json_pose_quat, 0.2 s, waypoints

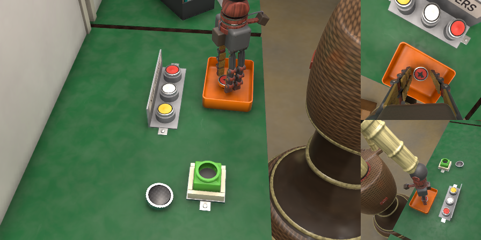R 398 184 41, 1 0 -100, 75 -67 0, 56. Camera 189 922 738, 28 -59 -76, -91 -42 -1
{"arm": {"position": [0.398, 0.184, 0.041], "rotation": [0.001, 0.913, 0.409, 0.004], "gripper": 0.056}}

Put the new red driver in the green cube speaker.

{"arm": {"position": [0.398, 0.185, 0.046], "rotation": [0.001, 0.912, 0.409, 0.004]}}
